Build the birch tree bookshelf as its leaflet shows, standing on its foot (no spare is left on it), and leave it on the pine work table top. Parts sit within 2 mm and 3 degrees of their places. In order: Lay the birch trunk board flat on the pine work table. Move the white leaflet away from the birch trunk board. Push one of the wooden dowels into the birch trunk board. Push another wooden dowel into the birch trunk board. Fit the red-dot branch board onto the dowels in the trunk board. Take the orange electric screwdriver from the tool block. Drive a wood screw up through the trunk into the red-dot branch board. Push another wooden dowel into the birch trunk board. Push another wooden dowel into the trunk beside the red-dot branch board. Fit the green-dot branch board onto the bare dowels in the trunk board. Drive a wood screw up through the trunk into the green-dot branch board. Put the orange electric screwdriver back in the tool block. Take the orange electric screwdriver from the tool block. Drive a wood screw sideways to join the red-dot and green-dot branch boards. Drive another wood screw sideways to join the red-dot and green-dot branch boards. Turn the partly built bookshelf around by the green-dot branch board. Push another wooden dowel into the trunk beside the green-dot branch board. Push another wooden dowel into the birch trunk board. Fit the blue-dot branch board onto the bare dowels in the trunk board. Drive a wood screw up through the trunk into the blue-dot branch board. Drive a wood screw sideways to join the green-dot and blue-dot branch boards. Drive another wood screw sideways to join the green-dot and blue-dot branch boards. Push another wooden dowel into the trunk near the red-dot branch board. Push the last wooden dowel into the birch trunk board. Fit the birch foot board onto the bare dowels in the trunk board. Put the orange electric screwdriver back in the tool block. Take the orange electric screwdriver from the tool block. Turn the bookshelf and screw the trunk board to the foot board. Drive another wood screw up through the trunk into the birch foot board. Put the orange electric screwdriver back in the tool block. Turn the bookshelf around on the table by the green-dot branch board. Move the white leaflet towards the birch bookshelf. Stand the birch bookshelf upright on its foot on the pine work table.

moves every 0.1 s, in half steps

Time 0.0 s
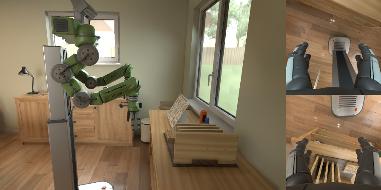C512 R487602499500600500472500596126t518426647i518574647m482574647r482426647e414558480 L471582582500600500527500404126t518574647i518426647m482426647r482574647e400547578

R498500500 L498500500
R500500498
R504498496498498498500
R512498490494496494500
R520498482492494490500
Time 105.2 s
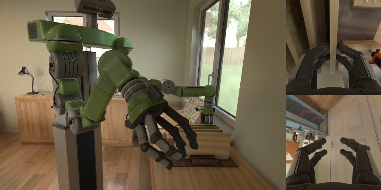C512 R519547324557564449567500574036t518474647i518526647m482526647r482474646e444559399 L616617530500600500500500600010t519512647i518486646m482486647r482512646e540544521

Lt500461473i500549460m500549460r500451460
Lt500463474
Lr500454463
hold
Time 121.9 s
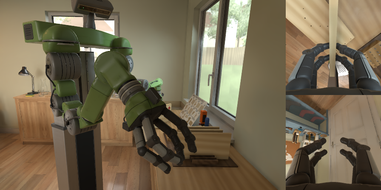C512 R517548322557564449567499574036t518474647i518526647m482526647r482474646e444558399 L538616631503600507569503428008t518510645i518487645m482487644r482510643e499550563

L496558496
L490558490
L490558490
hold
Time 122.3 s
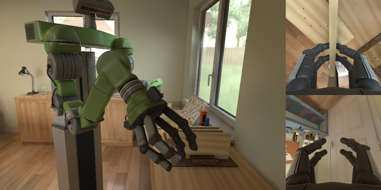C512 R518548323557564449567499574036t518474647i518526647m482526647r482474646e444558400 L537616631503600507569503428008t518510645i518487645m482487644r482510643e498551562

L494558496
L498558500
hold
hold
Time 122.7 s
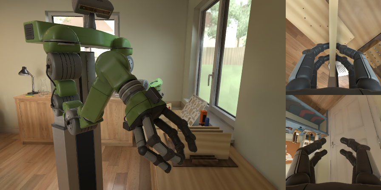C512 R518548323557564449567499574036t518474647i518526647m482526647r482474646e444558399 L537616631503600507569503428008t518510645i518487645m482487644r482510643e498551562

hold
hold
hold
L498552498
L498544498496500500500
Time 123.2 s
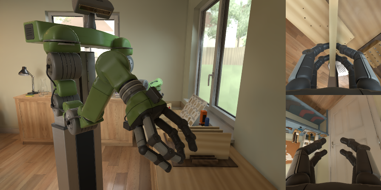C512 R518548323557564449567499574036t518474647i518526647m482526647r482474646e444558399 L538616631503600507569503428008t518510645i518487645m482487644r482510643e498551562

L496534498498500500500
L496524496
L496514496500500500500
L496504496
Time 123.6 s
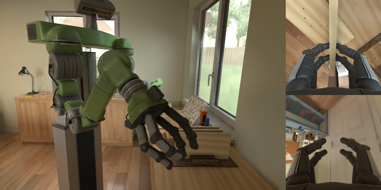C512 R519547324557564449567500574036t518474647i518526647m482526647r482474646e444558399 L538615631503600507569503428008t519510645i518487646m482487645r482510644e497551560

L492498498500504498500
L488492500502508498500
L482490502502516498500
L476490504502526498500
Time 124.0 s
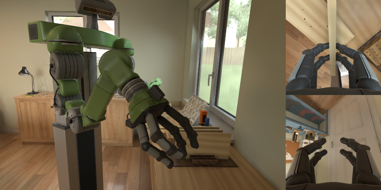C512 R519547325557564448567500574036t518474647i518526647m482526647r482474646e444558399 L535615631504600507563503422008t519510645i518486646m482488645r482511645e496552560

L472490506502532498500
L470490508502536498500i500549461r500453463
L472490508502540498500
L472492508502540498500
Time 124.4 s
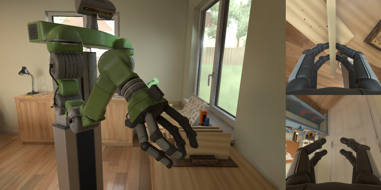C512 R519547325557564448567500574036t518474647i518526647m482526647r482474646e444558399 L530615633505600506545503411008t519510645i518486646m482488645r482511645e493553560

L472488510502538498500
Re500498502 L474488512502538498500e490508514
L474490518502538498500
L476494520502538498500
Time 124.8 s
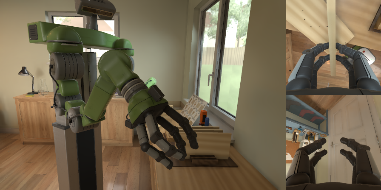C512 R519547324557564449567500574036t518474647i518526647m482526647r482474646e444558399 L525615636506600504516503401008t519510645i518486646m482488645r482511645e491554562

L476490522502538496500
L476492522500538496500
L478492522500538498500
L480492524502538498500
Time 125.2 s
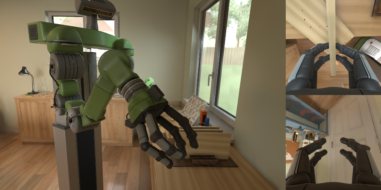C512 R519547325557564448567500574036t518474647i518526647m482526647r482474646e444558399 L521615641507600502490503401008t519510645i518486646m482488645r482511645e489553567

L484492526502538498500
L486490528502538498500
L488490530502538498500
L490492530500538496500
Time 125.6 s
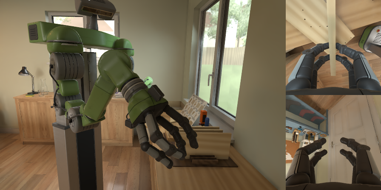C512 R519547325557564448567500574036t518474647i518526647m482526647r482474646e444558399 L518615647507600501467503406008t519510645i518486646m482488645r482511645e489550573

L490492530500536496500
L490492528502534498500
L492494522502528498500
L494494514500522498500
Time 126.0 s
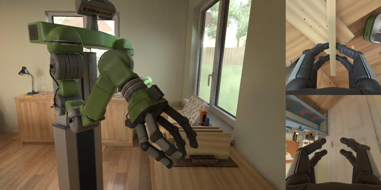C512 R519547325557564448567500574036t518474647i518526647m482526647r482474646e444558399 L517615653507600499446503416008t519510645i518486646m482488645r482511645e490546580

L494494508500514498500
L496500502498506500500t499473484i500541473m500538475r500461474
Lt500490496i500516494m500515494r500485494
Lt500501500i500500501m500500501r500500501
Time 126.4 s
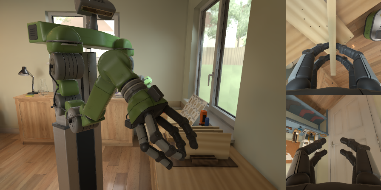C512 R519547324557564449567500574036t518474647i518526647m482526647r482474646e444558399 L517615655507600498442502418009t519510646i518486647m482487645r482512645e490544582

L498502496500502498500i500499500m500499500r500501500
Lt500501499i500499499m500499499r500501499
Lt500502499i500499499m500499499r500501499
Lt500507500i500496499m500495499r500505500
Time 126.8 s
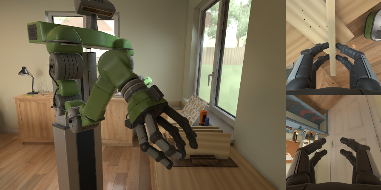C512 R519547324557564448567500574036t518474647i518526647m482526647r482474646e444558399 L517615654507600498442503419015t519513645i518482647m482484646r482514645e490544582

Lt500510500i500493499m500491500r500510501
Lt500508501i500493500m500491501r500508501
Lt500505501i500496500m500496501r500505501
L498496498i500499501
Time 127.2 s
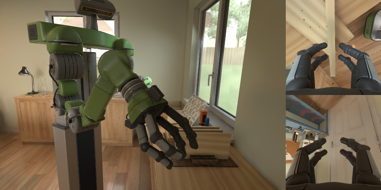C512 R519547324557564448567500574036t518474647i518526647m482526647r482474646e444558399 L517616654507600498442503419030t519522646i518476646m482476646r482522646e490544582

L496488498i500501500
L496480500
L496470500
L494466498
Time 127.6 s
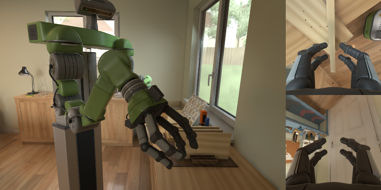C512 R519547324557564448567500574036t518474647i518526647m482526647r482474646e444558399 L516611654507600498442503419030t519523647i518477646m482477646r482523646e490543582

L494466498
L496472500
L496478500
L498484500
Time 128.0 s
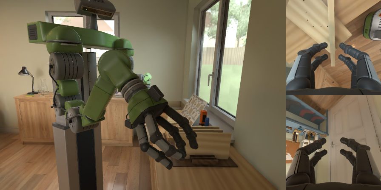C512 R519547324557564448567500574036t518474647i518526647m482526647r482474646e444558399 L516606655507600499442503419030t519523647i518477646m482477646r482523646e489541582

hold
hold
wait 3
L496498498
L496500498
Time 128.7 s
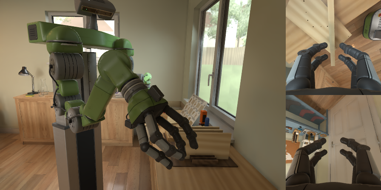C512 R519547324557564448567500574036t518474647i518526647m482526647r482474646e444558399 L516606654507600498442503419030t519523647i518477646m482477646r482523646e489541582

hold
hold
hold
R504508504500492504500t500494500i500506500m500505500r500494500 L522492492502508498500
R510518510500484510500t500489500i500511500m500511500r500489500 L550488482506518498500
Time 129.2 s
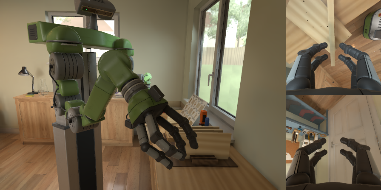C512 R519548325557565450566501575037t518473647i518527647m482527647r482473646e444558399 L517605654508600499440503420030t519523647i518477646m482477646r482523646e490541581

R518526516500478516500t500487500i500513500m500513500r500487500 L574484474510528498500
R524532518500472518500i500510500e508494498 L588482468510534496500e536520472
R526534520500470520500e514494492 L594478464512534496500e522512486
R524534522500470520500e510496494 L594478460512534496500e538514470
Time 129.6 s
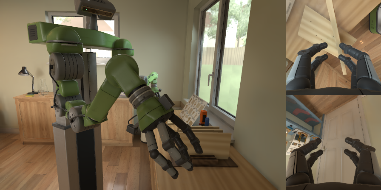C512 R523554329557571459552507585061t518461647i518538647m482539647r482462646e446557398 L533603649510599503426509434030t519523647i518477646m482477646r482523646e497544575

R522532522500470520500e518492490 L594478456512536496500e522506482
R522534522500470520500e512494494 L592480454510536494500e536512470
R524532522500470520500e522490490 L590478450512536494500e520506484
R524534524500468522500 L588478444512536494500e532512464
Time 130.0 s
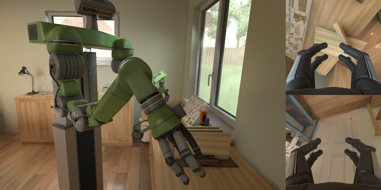C512 R529562334553580472528515595063t518460647i518540647m482540647r482460646e450555397 L555598639515598509410517459030t519523647i518477646m482477646r482523646e505546569

R524532524500468520500 L588476440512536494500e532512462
R524534522500470520500 L584478436512534496500e532512464
R524532522500470520500 L580476434512534494500e528510462
R524532522500470520500 L576476430510536494500e526510462
